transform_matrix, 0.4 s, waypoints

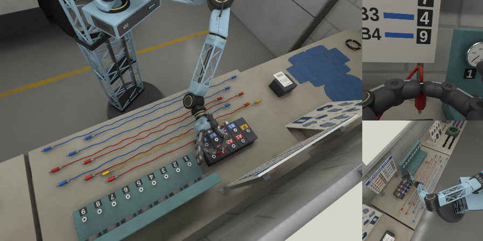R 854 -287 156, 82 -58 -3, -58 -82 1, 0, tips 0 -14 159, 30 91 178, 0 9 161, -30 91 178. Base. Camera 796 -588 907, -19 40 -89, 84 54 6
matrix: 0.024 -0.578 0.815 0.854 -0.011 -0.816 -0.578 -0.287 1.000 0.005 -0.026 0.156; gripper: 0.000; thumb: 0.000 -0.014 0.159; index: 0.030 0.091 0.178; middle: 0.000 0.009 0.161; ring: -0.030 0.091 0.178
base: 0.000 0.000 0.000

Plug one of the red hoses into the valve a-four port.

matrix: 0.024 -0.579 0.815 0.851 -0.011 -0.815 -0.579 -0.287 1.000 0.005 -0.026 0.141; thumb: 0.000 -0.003 0.151; index: 0.030 0.094 0.176; middle: 0.000 -0.007 0.150; ring: -0.030 0.095 0.176
